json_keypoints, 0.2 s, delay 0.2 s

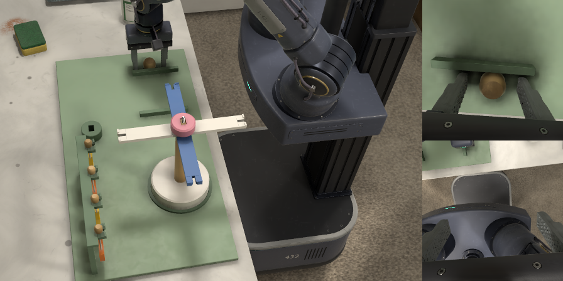R 263 -106 331, 0 0 -100, 0 -100 0, 110. L 423 -46 29, 0 0 -100, 100 2 0, 62. Camera 556 1132 1216, -16 -60 -78, -98 18 7
{"right": {"points": [263.7, -105.8, 451.2, 263.4, -40.8, 331.2, 263.4, -170.8, 331.2]}, "left": {"points": [423.1, -45.8, 149.1, 464.0, -45.1, 28.9, 381.5, -47.0, 29.2]}}

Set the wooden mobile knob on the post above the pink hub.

{"right": {"points": [263.6, -105.6, 451.2, 263.5, -40.7, 331.2, 263.5, -170.7, 331.3]}, "left": {"points": [423.3, -46.4, 149.0, 439.1, -46.1, 28.9, 406.4, -46.9, 29.1]}}
